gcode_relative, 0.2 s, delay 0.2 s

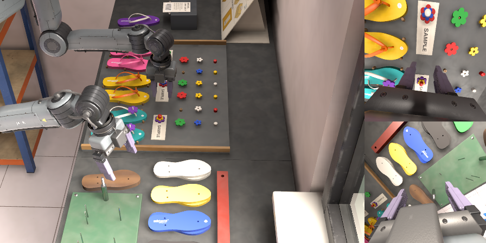R 545 -89 1005, 24 8 -97, 1 -100 -8, 94. L 405 342 873, -1 -1 -100, 92 38 -1, 43. Base. Camera 1195 -847 2080, -37 62 -69, 87 50 -1

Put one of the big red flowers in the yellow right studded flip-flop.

T2 G91 G1 X11.7 Y22.5 Z-4.7 A-0.3 B0.0 C-1.6 S42.7
